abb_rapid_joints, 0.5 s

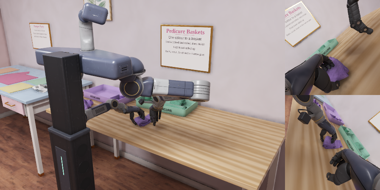R joints 49 82 -116 111 51 -36 34, 422 -83 87, 0 0 -100, 68 73 0, 28, tips 15 25 125, 21 68 125, 4 69 125, -13 69 121, -28 71 109. L joints -10 -5 1 100 18 -38 -19, 493 87 27, 34 -16 -93, -87 32 -37, 48, tips 15 -15 124, 21 -78 125, 4 -79 125, -12 -79 122, -28 -81 109. Torso joints 609. Base. Camera -741 -921 751, 74 59 -32, 61 -79 -2
T_ROB_R: MoveAbsJ [48.6,81.5,-115.8,110.9,51.2,-36.0,33.7], vmax, fine, tool0;
T_ROB_R: g_MoveTo 28.3;
T_ROB_R: Set_thumb [14.8,25.2,124.6];
T_ROB_R: Set_index [20.8,68.4,125.0];
T_ROB_R: Set_middle [3.8,68.6,125.3];
T_ROB_R: Set_ring [-12.7,69.1,121.2];
T_ROB_R: Set_little [-27.8,70.9,109.3];
T_ROB_L: MoveAbsJ [-9.7,-5.0,0.6,99.8,17.8,-37.9,-18.7], vmax, fine, tool0;
T_ROB_L: g_MoveTo 48.2;
T_ROB_L: Set_thumb [15.2,-15.3,124.4];
T_ROB_L: Set_index [21.1,-78.4,125.3];
T_ROB_L: Set_middle [3.9,-78.6,125.1];
T_ROB_L: Set_ring [-12.3,-78.5,121.6];
T_ROB_L: Set_little [-27.6,-80.8,109.1];
Set_torso [609.3];
Set_base [0.0,0.0,0.0];

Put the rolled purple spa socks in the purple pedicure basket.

T_ROB_R: MoveAbsJ [48.5,81.5,-115.8,110.8,51.4,-35.9,33.6], vmax, fine, tool0;
T_ROB_R: g_MoveTo 28.8;
T_ROB_R: Set_thumb [14.8,25.2,124.7];
T_ROB_R: Set_index [20.8,68.3,125.0];
T_ROB_R: Set_middle [3.7,68.9,125.3];
T_ROB_R: Set_little [-27.6,70.6,109.3];
T_ROB_L: MoveAbsJ [-9.7,-4.7,0.5,98.9,17.9,-37.4,-18.9], vmax, fine, tool0;
T_ROB_L: g_MoveTo 42.3;
T_ROB_L: Set_thumb [15.2,-21.4,124.3];
T_ROB_L: Set_index [21.1,-73.4,125.3];
T_ROB_L: Set_middle [3.9,-73.6,125.1];
T_ROB_L: Set_ring [-12.3,-73.5,121.6];
T_ROB_L: Set_little [-27.6,-75.8,109.1];
Set_base [-0.1,0.0,0.0];
